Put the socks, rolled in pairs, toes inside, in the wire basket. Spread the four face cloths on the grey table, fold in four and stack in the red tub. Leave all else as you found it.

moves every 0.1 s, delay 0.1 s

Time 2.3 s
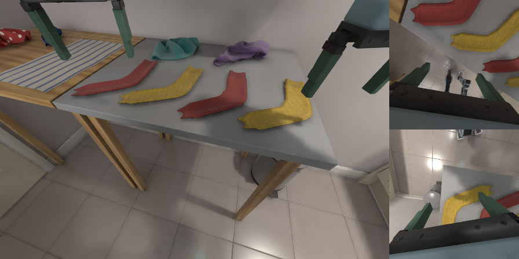C548 R567538308499600500400499492110e621484252 L457529326500600500600500509110e408498272 E494548

hold
E509497
E532490
E565479
E597468
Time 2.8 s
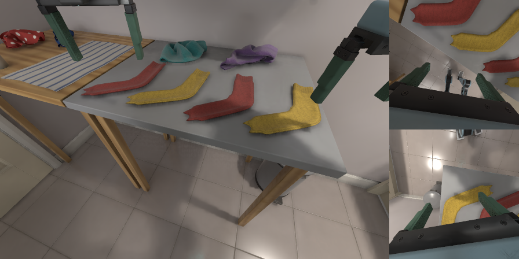C547 R573538303499600500400499499110e622485243 L464530329500600500600500502110e411498278 E499547

E622460
E634457
E631458
E615463
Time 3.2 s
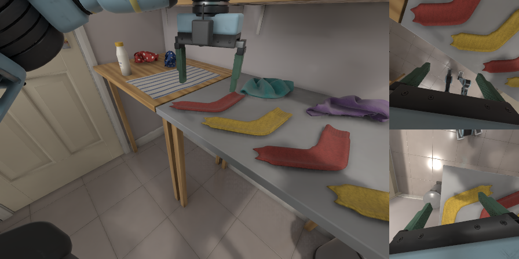C537 R599541256500600501413499549110e612488180 L518533333500600500588500452110e447502315 E528537

E586472
E550483
hold
hold
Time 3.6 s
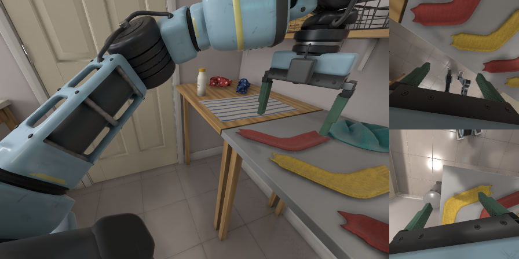C530 R603544219500600501436499577110e588491143 L554536320500600500565500424110e481504328 E549530

hold
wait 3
E497498
E479482
E449456
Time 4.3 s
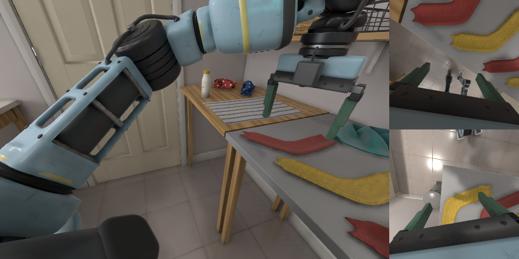C530 R603544218500600501437499577110e586491142 L555536319500600500564500423110e482505329 E550530

E418429
E397411
E395410
E412425
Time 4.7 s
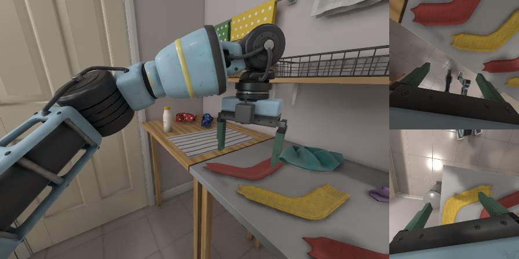C515 R601550246500600501417499556110e608496169 L526542329500600500584500445110e454510317 E533515

E445453
hold
hold
hold
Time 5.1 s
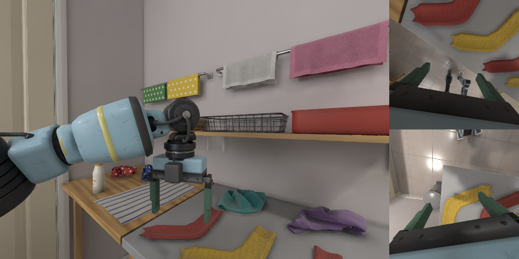C500 R591556275500600501404499528110e620503204 L494548332500600500596500472110e429517299 E516501

hold
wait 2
E498500
E482502
E453506
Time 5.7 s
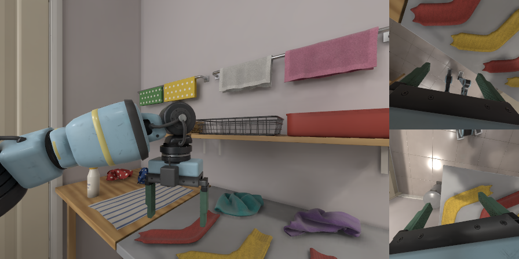C500 R590556277500600501404499527110e620503206 L492548332500600500597500474110e428517298 E515500

E419510
E395513
E385514
E394513
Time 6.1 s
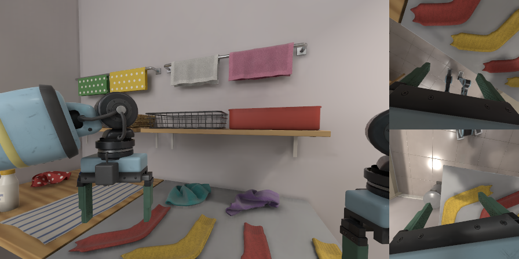C502 R568555304499600500400499493110e621502247 L457547322500600500600500508110e408516268 E495503

E420510
hold
hold
hold
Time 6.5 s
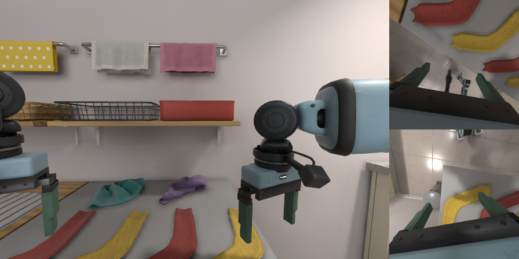C505 R539554321499600500408499460110e608501284 L428546302500600500591500540110e400515235 E476505

hold
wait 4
R500501500 L500501500
Re500497501 Le499498500
hold
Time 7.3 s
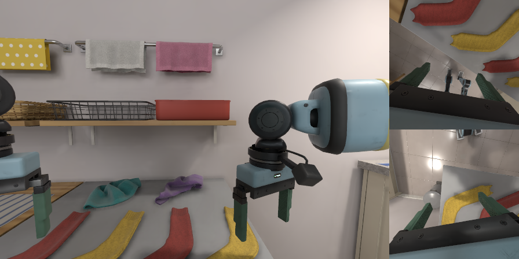C505 R538554321499600500409499459110e607501286 L428546301500600500591500542110e399515234 E475505

Re500493500 Le499494499
Re500491501 Le499493498
Re500489501 L500500500e499492498
Re500489502 Le498493499
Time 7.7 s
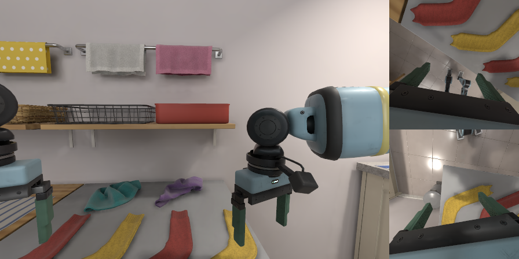C505 R537558322499600500409500459110e606502287 L427550302500600500591500542110e399516234 E475505

R500501500e500487502 Le498491498
Re499487502 Le499490498
Re499486502 Le499489498
R500501500e499485502 Le499489498
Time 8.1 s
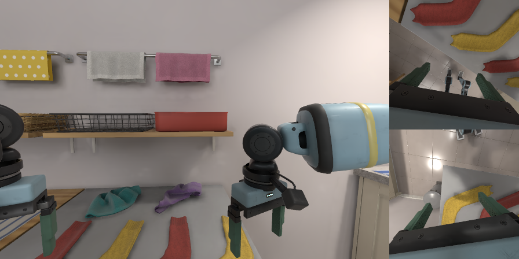C505 R536566325499600500409499459110e605504290 L426558305500600500591500542110e397520236 E475505

Re499485502 Le499489498
Re498486502 Le498490499
R500500500e498486503 Le499490499
Re498486503 Le499489499
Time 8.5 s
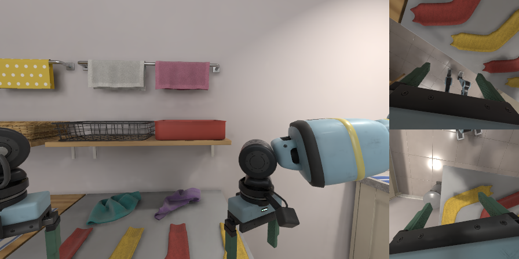C505 R535575327499600500409500459110e603506293 L425567307500600500591500542110e395524237 E475505

Re498485503 Le499489499
Re498485503 Le499489499
R500500499e497486503 Le499489499
Re497486503 Le499489499
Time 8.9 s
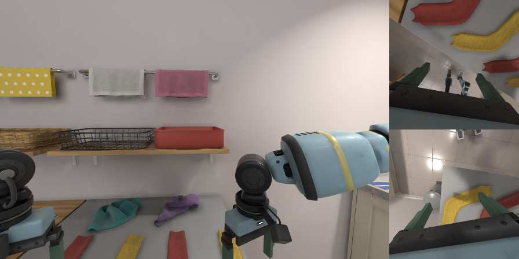C505 R534584329499600500409499459110e601509297 L424576309500600500591500542110e394528239 E475505

Re497486504 Le500489499
Re496486504 Le500489500
R500500500e496486504 Le500488500
Re496486504 Le500488500
